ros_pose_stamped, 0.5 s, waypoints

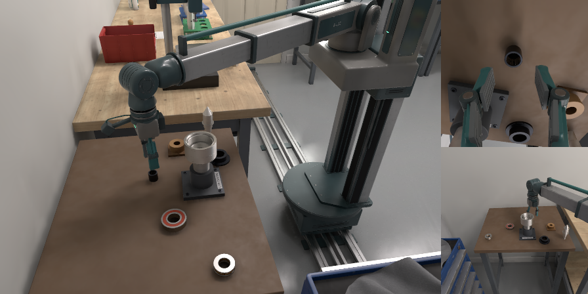R 833 506 73, 0 0 -100, 27 -96 0, 48. Camera 753 1239 628, -12 -80 -59, -99 15 0
pose: {position: {x: 0.8325, y: 0.5061, z: 0.0734}, orientation: {x: -0.990, y: -0.138, z: 0.000, w: 0.000}}
gripper: {position: 0.0482}

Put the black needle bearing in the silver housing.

pose: {position: {x: 0.8330, y: 0.5082, z: 0.0357}, orientation: {x: -0.990, y: -0.138, z: 0.000, w: 0.000}}
